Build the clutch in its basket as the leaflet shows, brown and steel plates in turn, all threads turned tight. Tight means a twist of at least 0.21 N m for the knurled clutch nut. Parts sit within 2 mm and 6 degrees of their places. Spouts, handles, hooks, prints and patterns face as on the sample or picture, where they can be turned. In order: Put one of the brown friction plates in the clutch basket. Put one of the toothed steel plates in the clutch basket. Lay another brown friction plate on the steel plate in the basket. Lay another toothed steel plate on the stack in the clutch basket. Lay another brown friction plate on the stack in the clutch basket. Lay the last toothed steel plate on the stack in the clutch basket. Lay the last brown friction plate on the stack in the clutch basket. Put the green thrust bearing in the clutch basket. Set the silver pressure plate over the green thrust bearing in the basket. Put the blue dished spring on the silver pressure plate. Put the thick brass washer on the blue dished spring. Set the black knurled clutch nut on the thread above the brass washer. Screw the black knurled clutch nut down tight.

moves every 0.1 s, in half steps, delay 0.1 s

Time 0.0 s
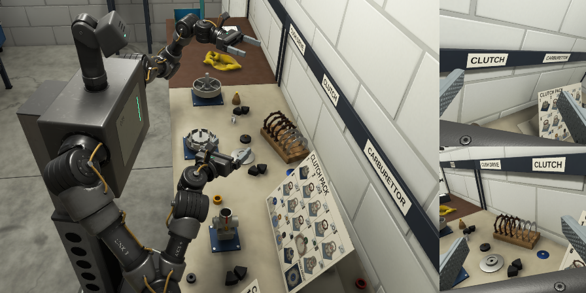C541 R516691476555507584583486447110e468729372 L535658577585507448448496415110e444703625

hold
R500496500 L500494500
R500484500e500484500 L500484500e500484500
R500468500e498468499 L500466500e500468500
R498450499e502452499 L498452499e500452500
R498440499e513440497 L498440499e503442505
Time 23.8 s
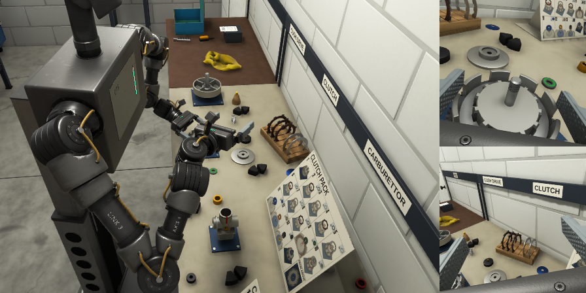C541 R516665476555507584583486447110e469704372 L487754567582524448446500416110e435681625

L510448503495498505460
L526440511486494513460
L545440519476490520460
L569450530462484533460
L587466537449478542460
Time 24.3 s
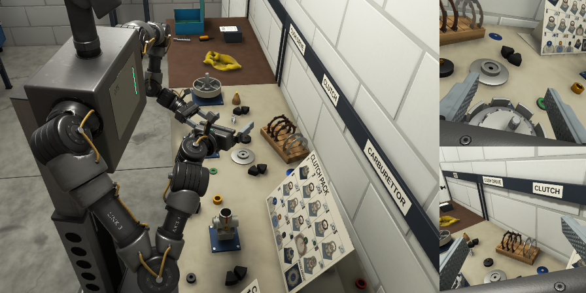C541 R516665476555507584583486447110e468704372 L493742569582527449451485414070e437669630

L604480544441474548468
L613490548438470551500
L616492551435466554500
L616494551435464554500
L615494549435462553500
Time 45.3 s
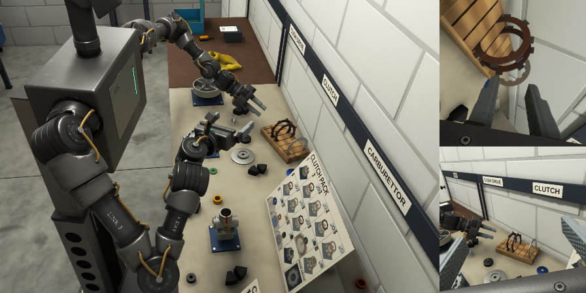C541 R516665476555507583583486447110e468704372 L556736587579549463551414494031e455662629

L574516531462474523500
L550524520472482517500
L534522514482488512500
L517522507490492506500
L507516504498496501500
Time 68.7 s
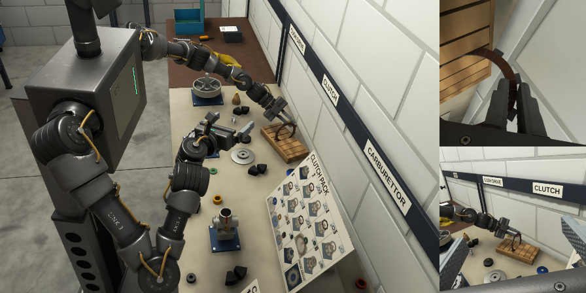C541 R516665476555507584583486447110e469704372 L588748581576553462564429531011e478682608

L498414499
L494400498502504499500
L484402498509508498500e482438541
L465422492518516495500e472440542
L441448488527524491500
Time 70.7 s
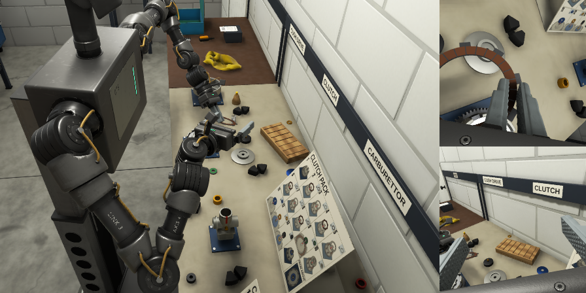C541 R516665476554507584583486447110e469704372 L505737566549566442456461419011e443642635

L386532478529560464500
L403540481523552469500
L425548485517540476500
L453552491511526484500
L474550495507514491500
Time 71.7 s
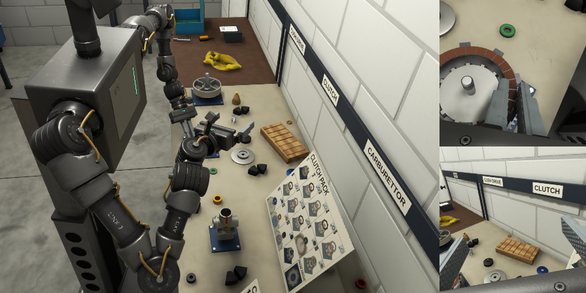C541 R516665476555507584583486447110e469704372 L476754560537567436414499449011e441652634

hold
L500502500
L500506500501500498500
L499508502
L499508502501500498513
L499506502
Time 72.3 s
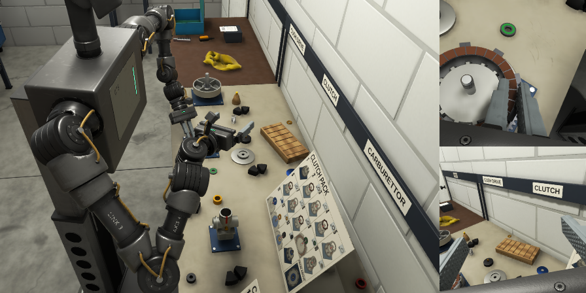C541 R516665476555507584583486447110e469704372 L476755560538567436414500449011e441653634

hold
hold
hold
hold
R506502487499502504500 L500488500
R512504470496504507500 L500474500
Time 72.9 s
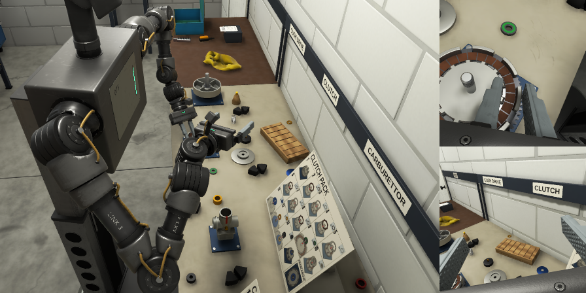C541 R516665476555507584583486447110e469704372 L476756561538567436414500449024e441654634

R526508443494508515500 L501448498
R535510418492512523500 L499428498
R546514395488516528500 L501416498
R550514381488520530500 L501418498
R547516376488524530500 L501434498
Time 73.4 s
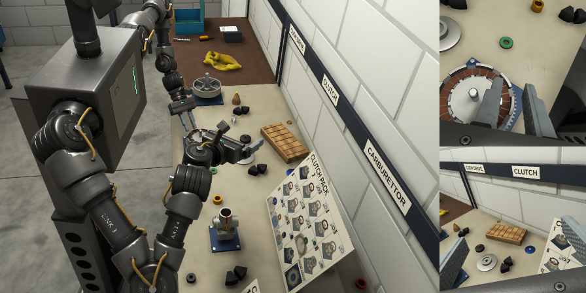C541 R524668459559522577580495440110e470691357 L476741561538567436414501449024e440642635

R541516376488526528500 L498456499
R533516374489526526500 L500478500498502499500
R528516371489528526500
R521516367489530524500
R517514366490530522500
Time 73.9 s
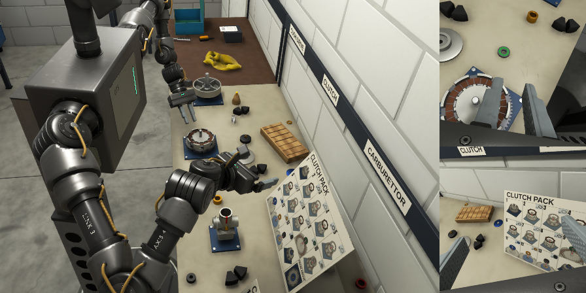C541 R533672428567543560565506424110e463671338 L476733561538567436413500450024e439633635

R512514366490532520500 L498500499
R508514367490534520500
R504516366489538518500
R502514366489540516500
R498514365490540514500
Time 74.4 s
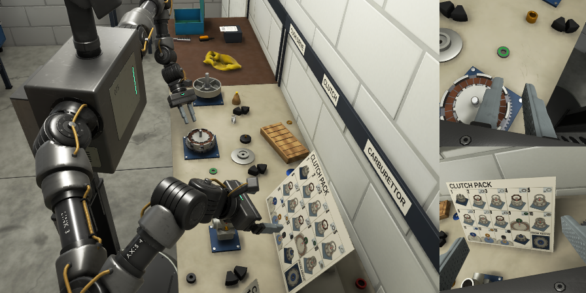C541 R535675395573558536539508408110e451659327 L476733560538567436413500450024e439633635

R496514366491542510500
R495514370492542508500
R492512373493542504500
R491510383493540502500
R491508398492536500500
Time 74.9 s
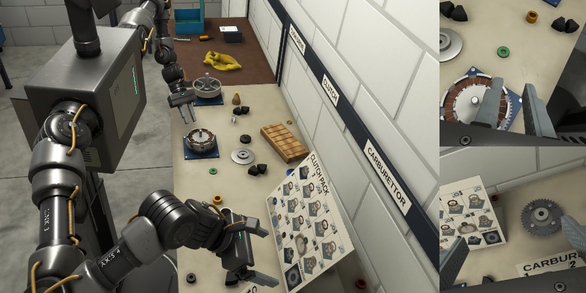C541 R533678363576565506505504400110e439652321 L476733560538567436413500450024e439633635

R494506424494528498500
R498504449496518499500
R499502475
hold
hold
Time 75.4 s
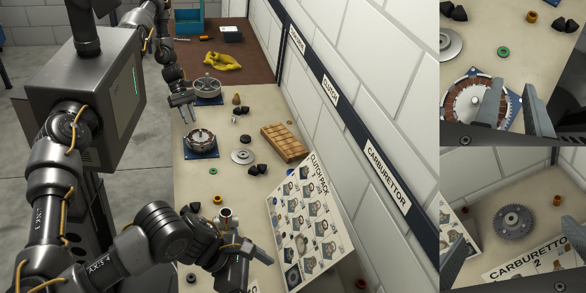C541 R532680349576564491488500401110e433649319 L476733560538567436413500450024e439633635

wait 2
B500500501
B499500509
B496500525
R501500504 B493500542
L497500503e494502500 B491500556
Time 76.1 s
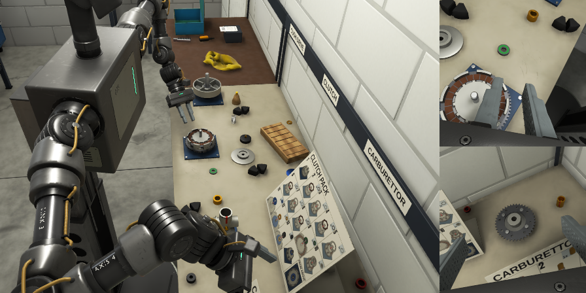C541 R536680352576565493491500400110e436649320 L473733562539567437415500447024e434633636

R498496506 L495500505500498500500e492502500 B490499566
R499498504 L497500503 B490499570
B490499567
B491499559
B493500548
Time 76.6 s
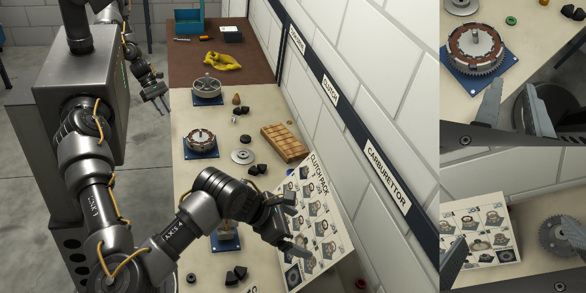C541 R556679387576564511514500401110e468649332 L446734576553567448430500429024e390633639

R501500496 B495500533
R501500496 L502500499 B497500517
B501500511
R499500496 L504500499500502500500 B506500519
R502502501 L502500499 B511500537
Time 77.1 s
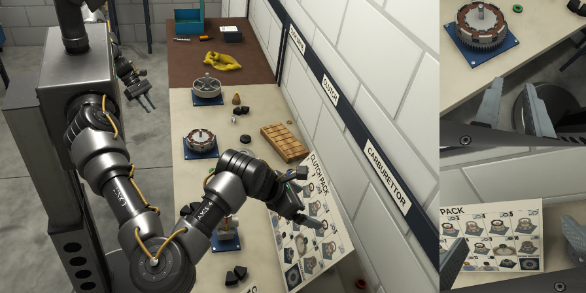C541 R563679404574564519525500403110e481649340 L433733580559567454438500421024e370633636

B515501552
R504502509 L501502504 B518501563
L498502506 B519501568
R501498504 L497500503500498500500 B519501569
B518501566
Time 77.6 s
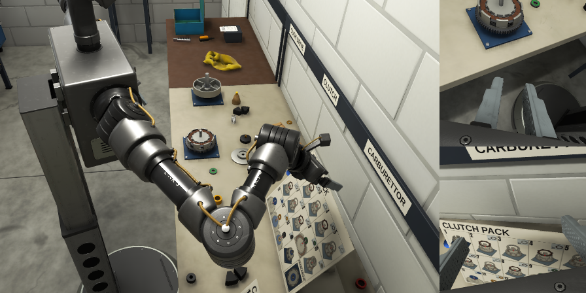C541 R582680441569565533543500410110e513649362 L420734588566567466454500411024e348633631

B516501558
L501500498 B513501545
R499500498 B509500529
R497500495 B504500512
R498498491 L501498498500502500500
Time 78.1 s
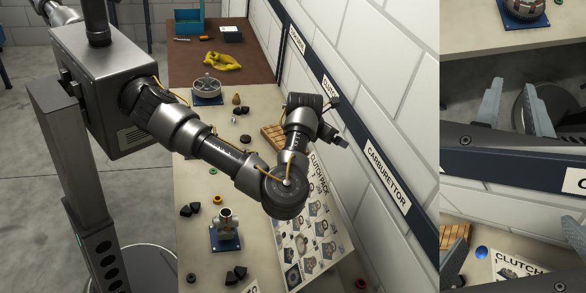C541 R593680479561565546560500420110e541649389 L406734594571567480472500404024e327633622

hold
hold
hold
hold
L501490502
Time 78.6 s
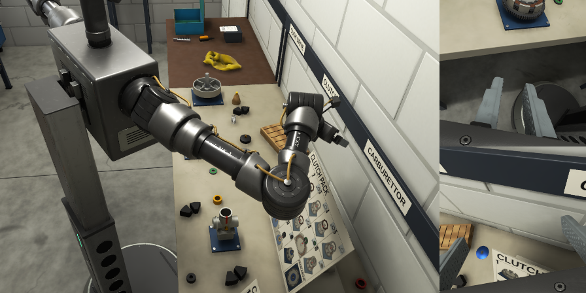C541 R592679479561564546560500420110e541649389 L406733593571567479472500404024e327633622

L500476500
L499454498
L499436498
L501426498
L500428500
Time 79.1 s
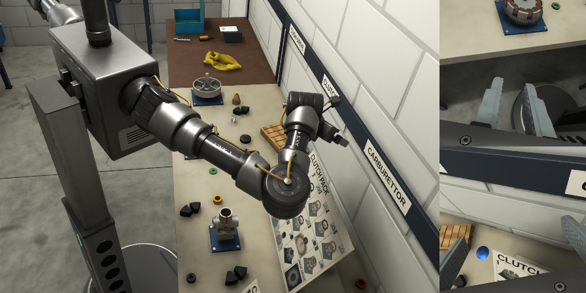C541 R592679479561564546560500420110e541649389 L406726593571567479472500404024e326625620

L502444501
L500462500
L500480500
hold
hold
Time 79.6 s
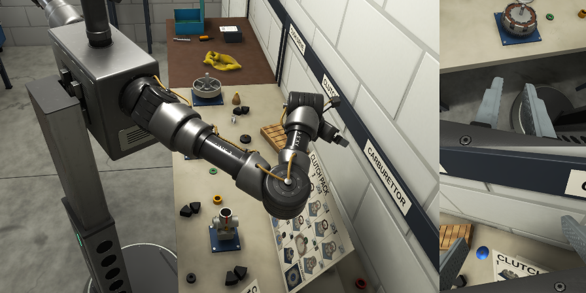C541 R593679479561564546560500420110e541649389 L406714593571567479472500404024e325613616

hold
L500502500
L504504499
L510508501501500498500
L518514501504498495500
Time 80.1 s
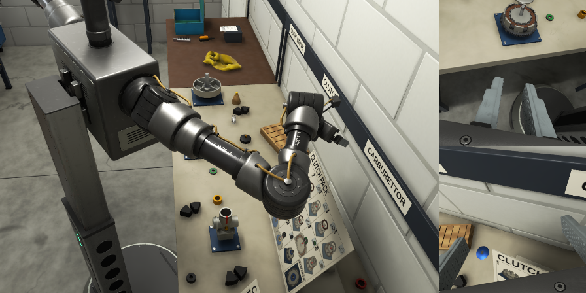C541 R593679479561564546560500420110e541649389 L406714593571567479472500404024e325613616

L529522502504498493500
L537528500504498493500
L546532500505496491500
L555536497505496491500
L562540493505494489500
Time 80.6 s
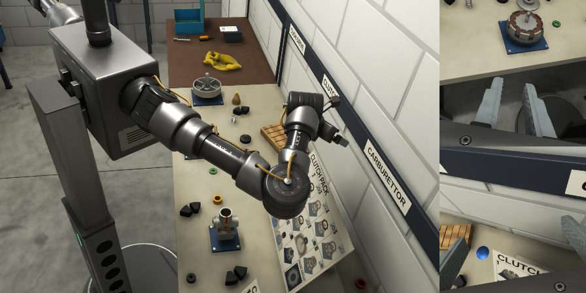C541 R593679479561564546560500420110e541649389 L415720593576563483474505404024e326625620

L572542489505494489500
L577544484505492489500
L585544478505492489500
L591544471503492488500
L595542464503490490500e562630501
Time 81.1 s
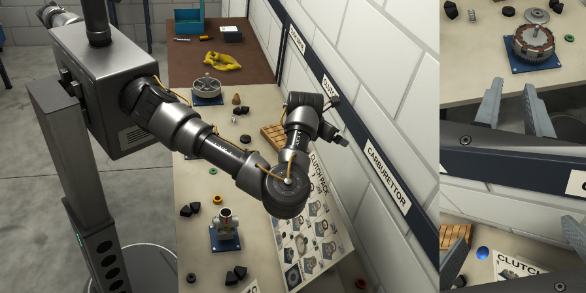C541 R592679479561564546560500420110e541649389 L433731590582556489480511403024e332651624

L598540455502490492500e572630495
L600534447500490494500e580626487
L600530439499492496500e584624476
L598524432497492497500e590616467
L596518425496494499500e595610458
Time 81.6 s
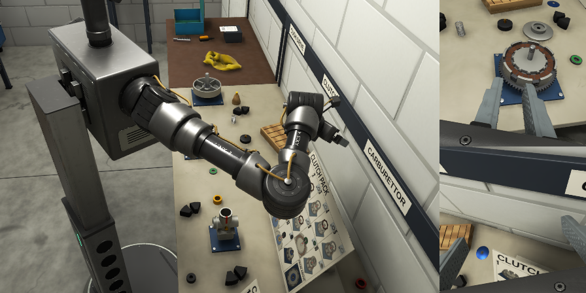C541 R593679479561565546560500420110e541649389 L457740578586551496488512401024e350682622

L593512420496494501500e598600453
L588506417496496501500e598590446
L581500412494496500500e597578442
L573494410493498502500e594568439
L566490413493500504500e590556440
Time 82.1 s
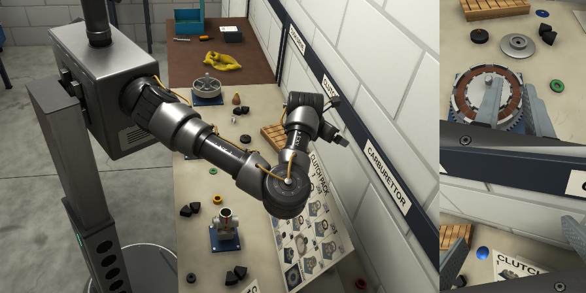C541 R593679479561564546560500420110e541649389 L479742557586551497492508401024e373706610

L559486417495502505500e583548442
L550484425495502503500e574538444
L540482430495502503500e566530448
L534484439495502503500e557522454
L527484447495502503500e546516461
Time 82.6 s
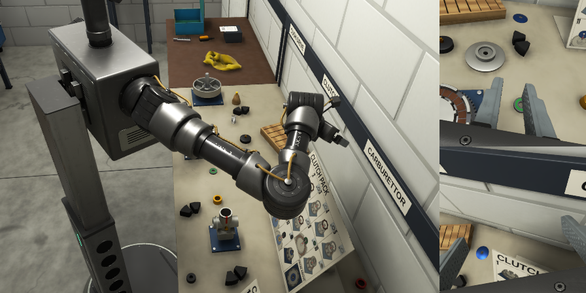C541 R593680479561564546560500420110e541649389 L492738539584553493491503400024e393717596

L520488460495502503500e535510470
L511490474e524506480
L506494485
hold
hold
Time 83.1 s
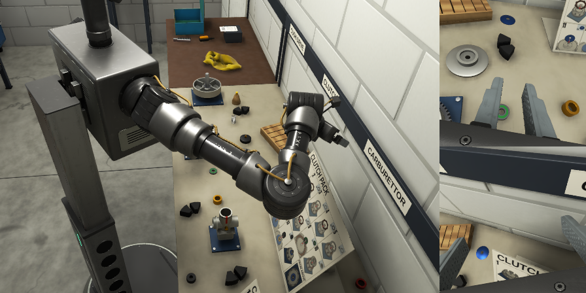C541 R593680479561564546560500420110e541649389 L495736531583554491490500401024e401720589

hold
L500514500500500500532
L500530500
L499558502
L498578501
L498590499
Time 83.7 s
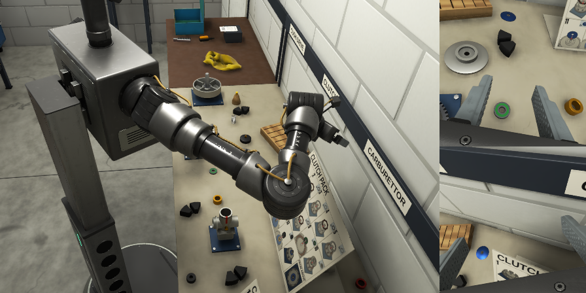C541 R593680479561564546560500420110e541649389 L496741531583554491490500401055e400720590

L498590499
L498572499
L498548499
L500522500
L500508500
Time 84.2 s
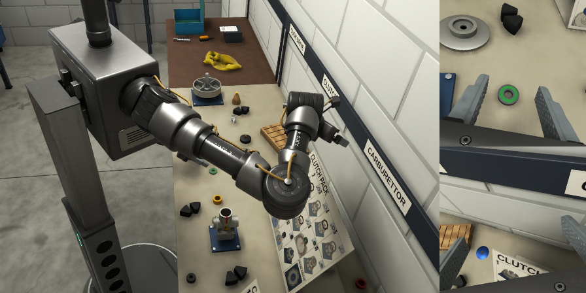C541 R593679479561564546560500420110e541649389 L495760531584554491490500401056e396721588

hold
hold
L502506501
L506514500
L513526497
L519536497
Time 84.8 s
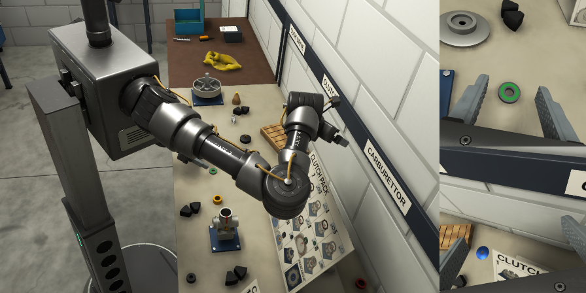C541 R593679479561564546560500420110e541649389 L496762531583554491490500401056e397721588

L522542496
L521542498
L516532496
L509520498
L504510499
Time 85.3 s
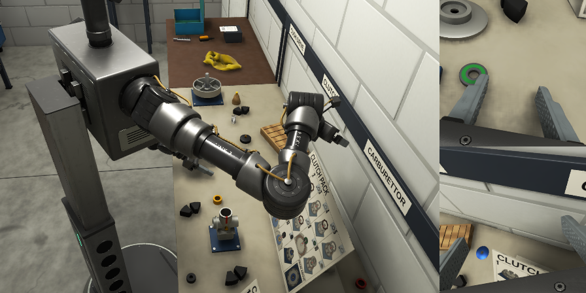C541 R593680479561565546560500420110e541649389 L501771530583554491490500401056e400722584

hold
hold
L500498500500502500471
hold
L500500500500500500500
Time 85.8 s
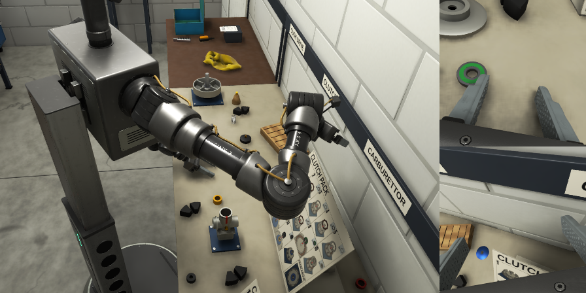C541 R593679479561564546560500420110e541649389 L501772530583554491489500401048e401722583

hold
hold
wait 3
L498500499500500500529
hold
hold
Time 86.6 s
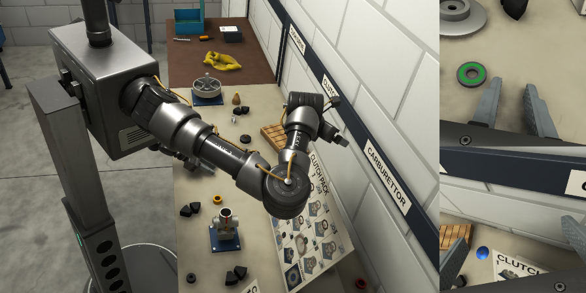C541 R593680479561564546560500420110e541649389 L501772530583554491489500401028e401722583

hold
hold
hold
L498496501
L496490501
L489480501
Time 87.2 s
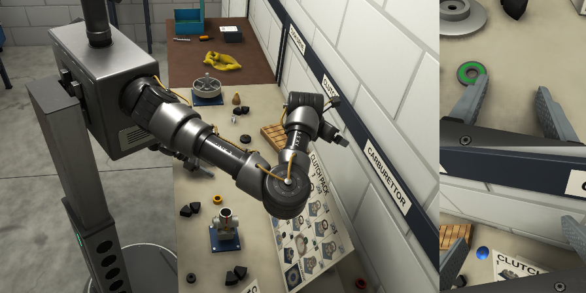C541 R593680479561564546560500420110e541649389 L501772530583554491489500401056e401722583

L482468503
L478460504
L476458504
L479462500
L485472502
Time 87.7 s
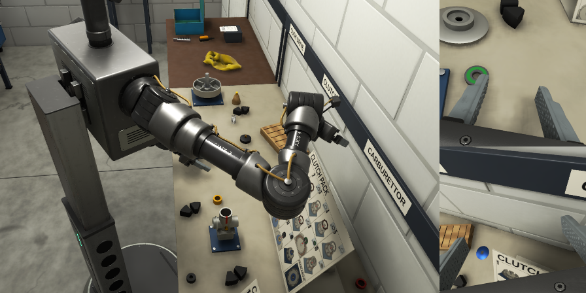C541 R593679479561564546560500420110e541649389 L497764530583555491489500401056e398721587

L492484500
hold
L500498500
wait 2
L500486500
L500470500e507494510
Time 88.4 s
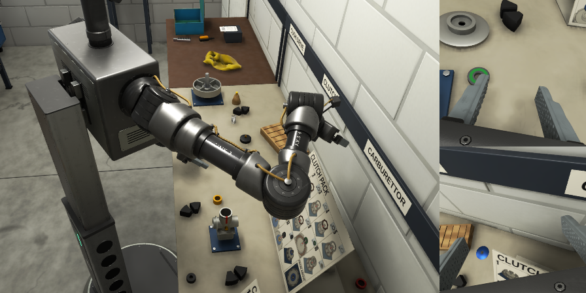C541 R593679479561564546560500420110e541649389 L495761530583555491489500401056e396721588

L500446500
L500434500
L499436502
L500454500
L500476500
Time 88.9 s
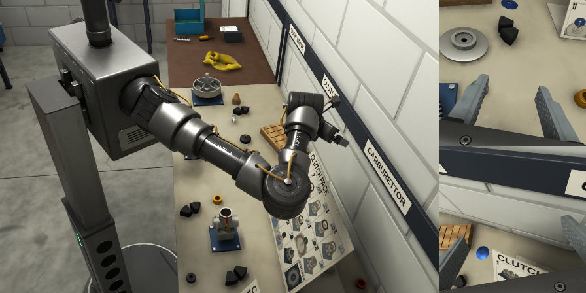C541 R593679479561564546560500420110e541649389 L495749530583555491489500401056e398720590

hold
hold
hold
hold
L500502494498500501500e510496503
L502504484494500507500e523492506
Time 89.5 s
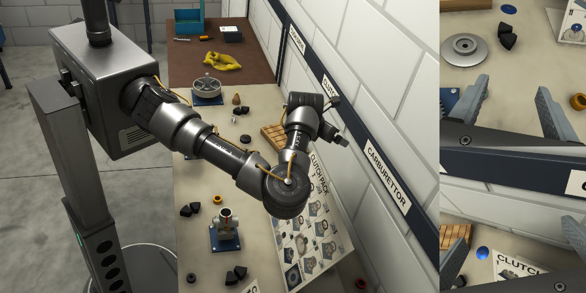C541 R593680479561564546560500420110e541649389 L495746530583555491489500401056e399720590

L505506474490498512500e541488509
L507508469487496515500e556482509
L505514468486492519500e569474513
L504516472488488521500e581466514
L503518482492484523500e589458515
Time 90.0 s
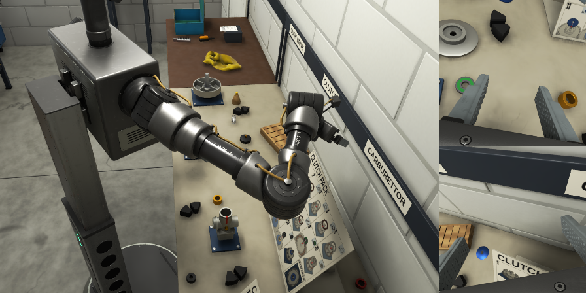C541 R593679479561564546560500420110e541649389 L496748525578561489493491401056e409716591

L504516495498480522500e594450514
L503516513503474518500e594442514
L504510530507468512500e589440510
L507504543511466505500e579440506
L512494553513466499500e570442503
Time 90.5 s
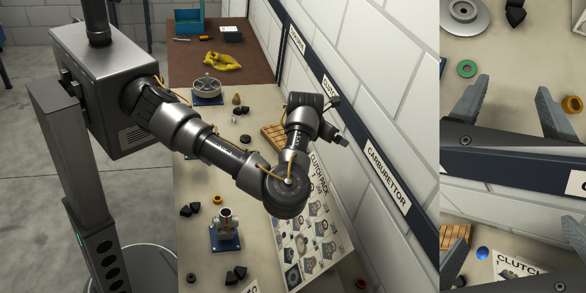C541 R593680479561564546560500420110e541649389 L497752525569572502513490401056e432703595

L515488556514468494500e558448500
L514484554513472489500e548452499
L514484547511476489500e537462500
L511486534507484491500
L507492521504490495500
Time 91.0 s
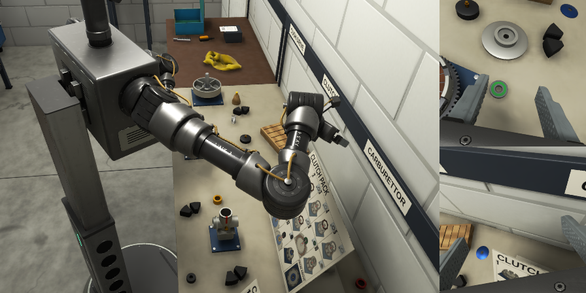C541 R593680479561564546560500420110e541649389 L501749538570566527537499407056e446690595

hold
L499498502
hold
hold
L498512499500500500488
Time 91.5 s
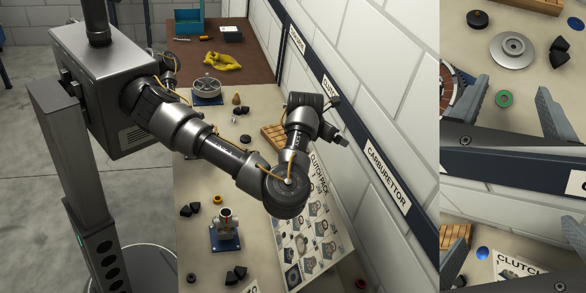C541 R593679479561564546560500420110e541649389 L502748540570564531541500409056e448688595

L498524499
L500544500
L500554500
L500552500
L500538500
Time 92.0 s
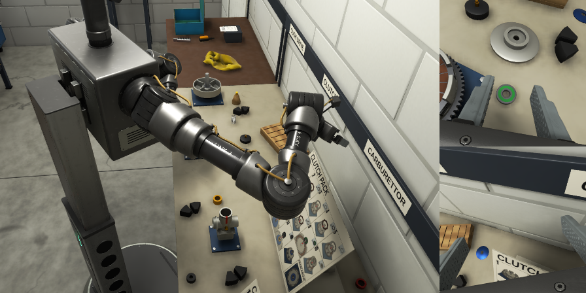C541 R593680479561564546560500420110e541649389 L502757540570564531541500409044e449689593

L498520499
L498508499
hold
hold
hold
L501506502
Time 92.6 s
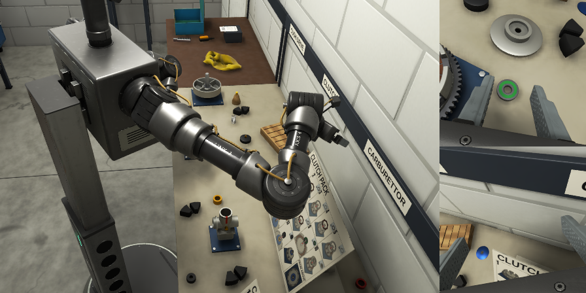C541 R593679479561564546560500420110e541649389 L502760540570564531541500409044e449690591

L505514504
L511528505
L515538506
L518544509
L518544509
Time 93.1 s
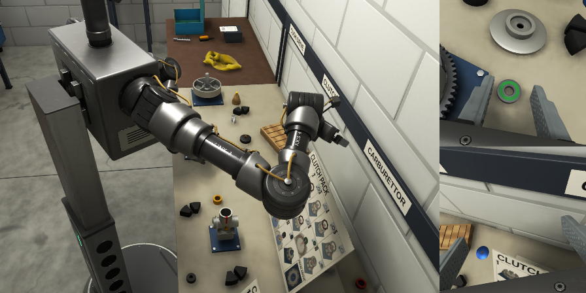C541 R593680479561564546560500420110e541649389 L504766541570564531541500409044e449692590

L514534508
L509522505
L503510503
hold
L500500500
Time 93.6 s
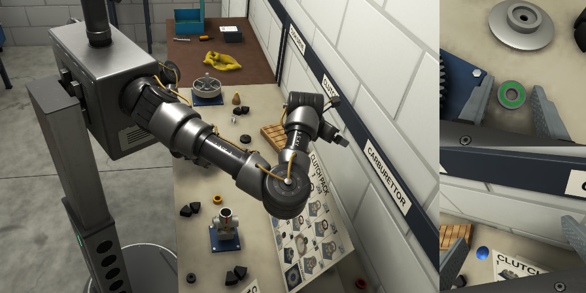C541 R593679479561564546560500420110e541649389 L507773543570564531541500409044e448694587

L500500500502500501483
L500500500
L500500500500500500500
hold
hold
hold
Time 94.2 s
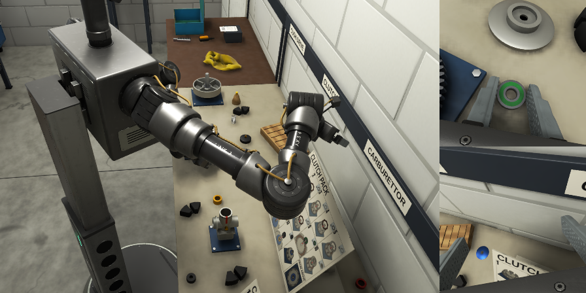C541 R593679479561564546560500420110e541649389 L507773543570564531541500409033e448695587

L500500500500500500494
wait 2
L500488500
L498474499
L500450500
L499430502
L499408502
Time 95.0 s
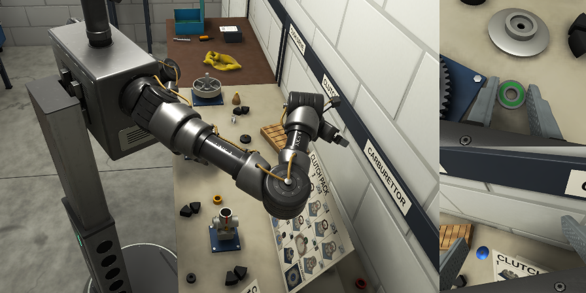C541 R593680479561564546560500420110e541649389 L507766543570564531541500409033e448693589

L496398505500502500500
L492404512499508502500
L484422520499516504500
L474450532499524504500
L467470543499532504500
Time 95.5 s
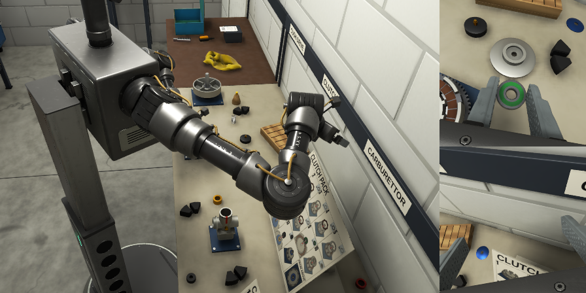C541 R593680479561564546560500420110e541649389 L505745545570566526534500406033e442690601

L461486551499540504500e430458588
L456498552499542504500e430446588
L453502555498544501500
L458498555498544499500
L456504552499542498500
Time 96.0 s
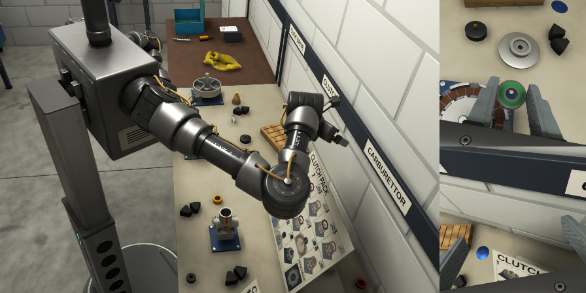C541 R593679479561564546560500420110e541649389 L495742558573568501501500400033e427678621

L459506549500538494500
L466510540500532494500e412490533
L473512530500524494500
L483514518499514496500
L493512510499508498500
